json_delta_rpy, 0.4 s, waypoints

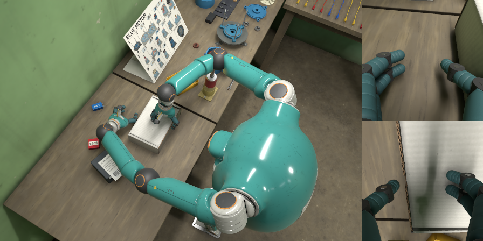R 432 -49 890, -1 7 -100, 100 7 -1, 69, tips 0 -43 146, 12 42 146, -12 42 145. L 627 -38 835, 10 -80 -59, -99 -10 -3, 53, tips 0 36 145, 12 -34 147, -12 -34 146. Base. Camera 124 471 2086, 19 -42 -89, -87 -48 5

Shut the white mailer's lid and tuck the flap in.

{"right": {"position": {"x": -3.6, "y": -2.9, "z": 2.8}, "rotation": {"roll": 0.4, "pitch": 1.8, "yaw": 0.0}, "grip": 0.53, "thumb": {"thumb_x": 0.0, "thumb_y": -0.3, "thumb_z": 0.0}, "index": {"index_x": 0.0, "index_y": 0.4, "index_z": 0.0}, "middle": {"middle_x": 0.0, "middle_y": -4.9, "middle_z": 2.9}}, "left": {"position": {"x": 5.2, "y": 8.0, "z": 7.8}, "rotation": {"roll": 0.5, "pitch": -1.4, "yaw": 0.5}, "grip": 0.43, "thumb": {"thumb_x": 0.0, "thumb_y": 0.9, "thumb_z": -0.1}, "index": {"index_x": 0.0, "index_y": -0.3, "index_z": 0.1}, "middle": {"middle_x": 0.0, "middle_y": -0.3, "middle_z": 0.0}}, "base": {"forward": -0.1, "left": -0.1, "turn_left": 0.0}}
